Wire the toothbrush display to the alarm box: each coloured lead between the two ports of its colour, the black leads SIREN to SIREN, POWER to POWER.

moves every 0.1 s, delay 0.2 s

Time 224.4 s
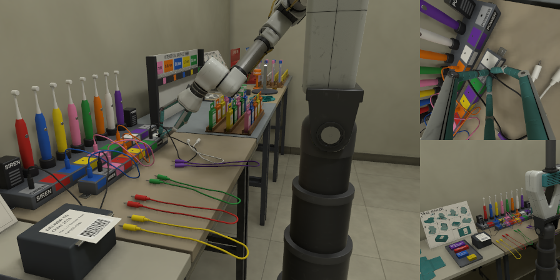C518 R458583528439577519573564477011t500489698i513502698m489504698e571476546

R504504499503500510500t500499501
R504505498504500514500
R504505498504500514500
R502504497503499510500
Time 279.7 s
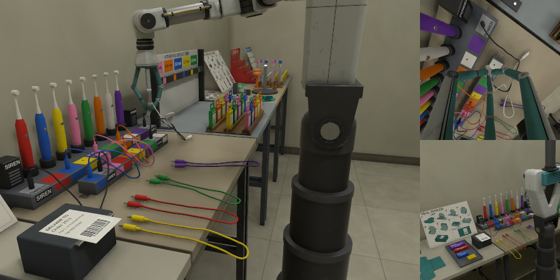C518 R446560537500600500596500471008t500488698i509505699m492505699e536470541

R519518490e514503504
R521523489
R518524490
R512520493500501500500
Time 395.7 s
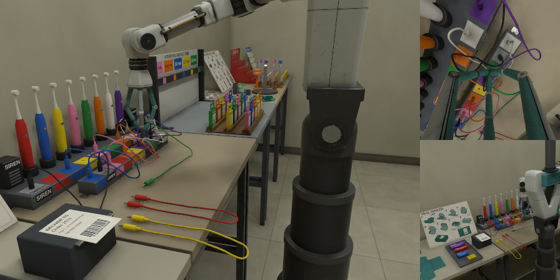C518 R442574516499600500596501471005t500490699i506501696m491502698e527470537

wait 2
R506506500
R506501500
R507492499e503494502
R507483497e506490503
R508473495e508487504
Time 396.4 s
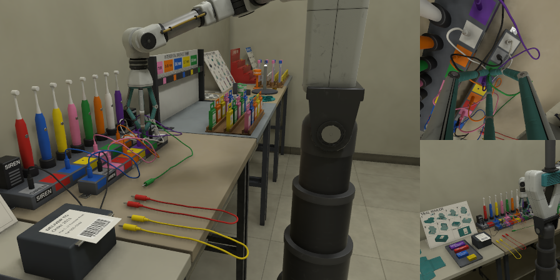C518 R443574516500600500596500470004t500491699i507502698m492503698e527470538

R508466493t500505498i493497497m508496497
R507471493t500506498i491496497m510495497
R505478495t500507497i490495496m511494496
Rt500508497i489495495m512493495
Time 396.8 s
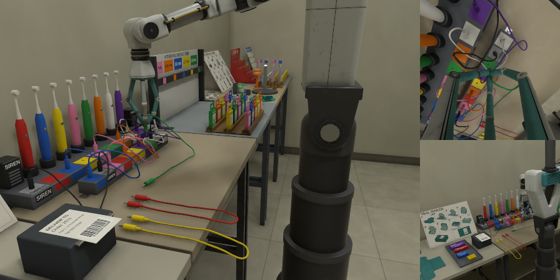C518 R446565515500600500595500470003t500492698i506503698m492504698e531465539

Rt500509497i488494495m514493494
Rt500509497i487494495m514492494
hold
hold
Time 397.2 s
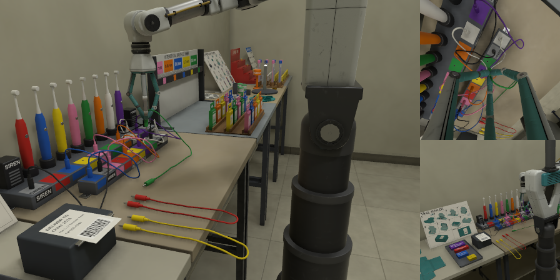C518 R446562514500600500595500470002t500493698i506503698m492504698e531464540

R501501495t500507497i489495495m512493495
R501505490t500506498i490495496m511494496
R502510483i491496497m510495496
R502514479t500505498i492496497
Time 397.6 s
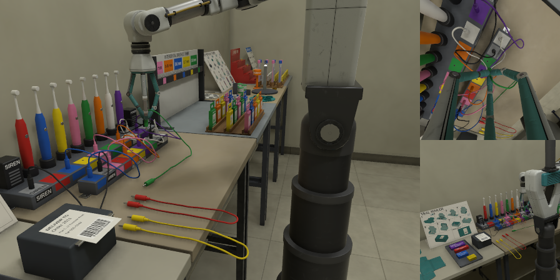C518 R446563513500600500595500470002t500493698i506503698m492504698e531465539

R502516482t500505499m509495497
R502516489i493497497
R502513495t500504499m508496497
R501509499t500505499
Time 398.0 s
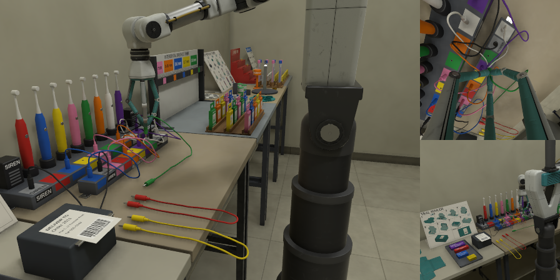C518 R447569508500600500595500470003t500492698i506503698m492504699e529467538

R499502505i493497498
R496496511
R495493515
R494494517
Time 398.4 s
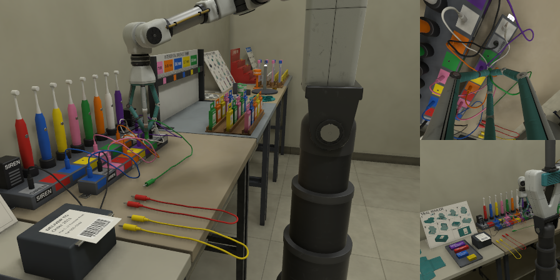C518 R446570509500600500595500470003t500493699i506503699m492504699e528468538

R495496517
R495497516e500497500
R497498511
hold
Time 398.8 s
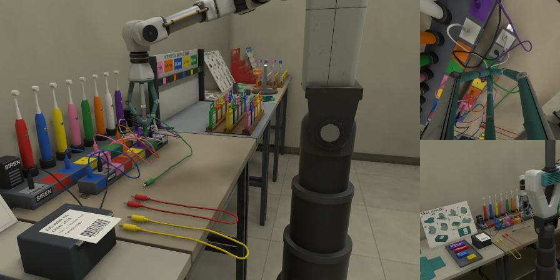C518 R444569516500600500595500470003t500493699i506503699m492504699e529468538

hold
Rt500505498i492496497m509495497
hold
Rt500507497i490495496m511494496
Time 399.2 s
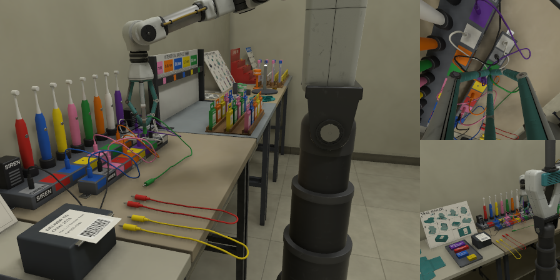C518 R444569517500600500595500470003t500493699i506503699m492504699e529467538

R501499497t500510496i486493494m515491494
R501499496t500510496
R501500496t500510496m515491493
R501502497
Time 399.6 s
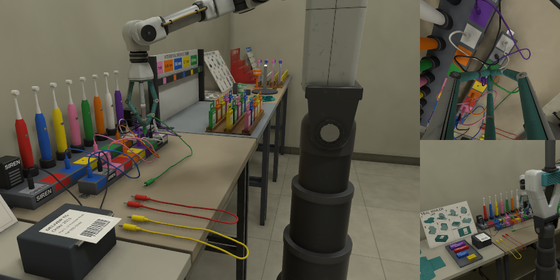C518 R444569516500600500595500470002t500493698i506503699m493504699e528467538

R502503498
R502503499
R502503499
hold
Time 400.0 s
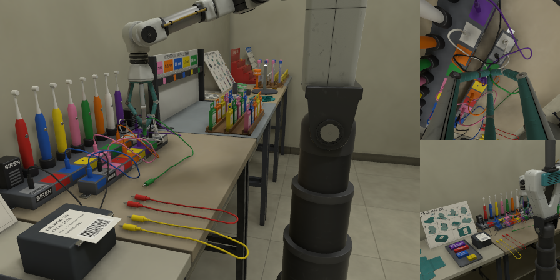C518 R444570516500600500595500470002t500494698i506503699m493504699e528468538

R501501499
hold
hold
hold
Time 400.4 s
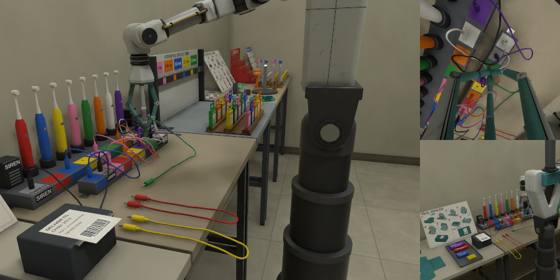C518 R444571516500600500595500470002t500494698i506503699m493504699e528468538

hold
R500499499
R500500499
R500502499
R500502499t500509497m514492494
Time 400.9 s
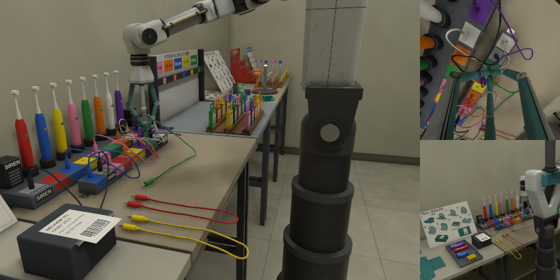C518 R444572516500600500595500470002t500494698i506503699m493504699e528468538

R500503499
R500503499
R500504498
R500504498
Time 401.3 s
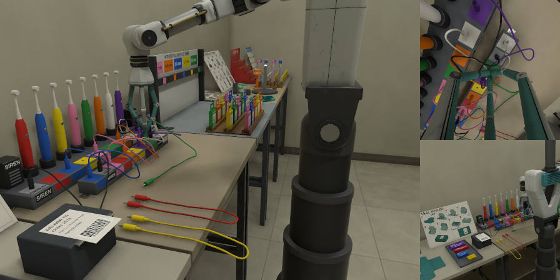C518 R444573516500600500595500470002t500493698i506503699m493504699e528469538

R500504498
hold
R501502499
hold
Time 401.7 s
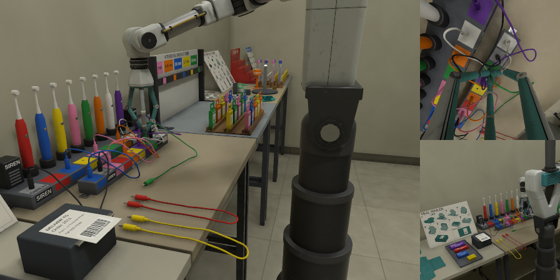C518 R444574516500600500595500470002t500493698i506503698m493504699e527469538

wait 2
R501503499
R500505500i487493495
R500506500
R501506500
R502508500
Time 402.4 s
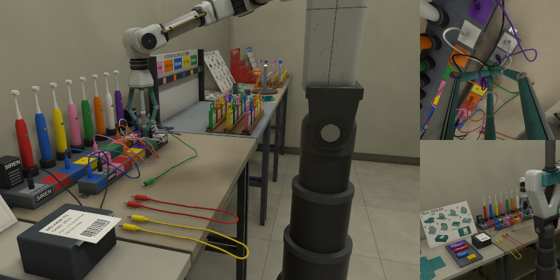C518 R443575516500600500595500470002t500493698i506503699m493504699e527470537

R503512500
R502514500
R502515500
R502512499
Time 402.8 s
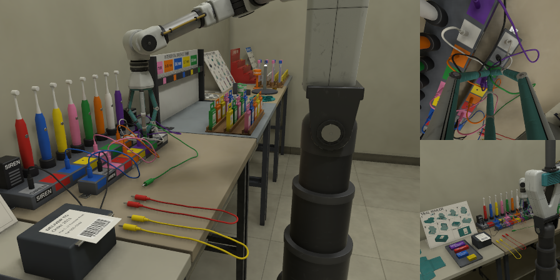C518 R444576516500600500595500470002t500493698i506503698m493504698e527471537

R503513499
hold
hold
R503509499
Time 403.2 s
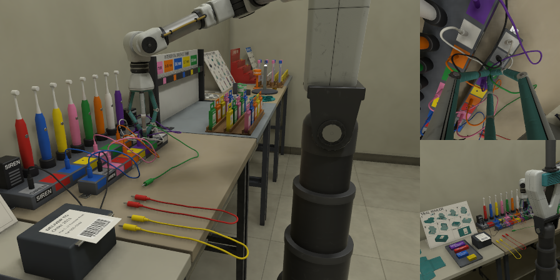C518 R443577516499600500595501470002t500493698i507503698m493504698e527471537

R502506499
R502504499
R502503499
hold
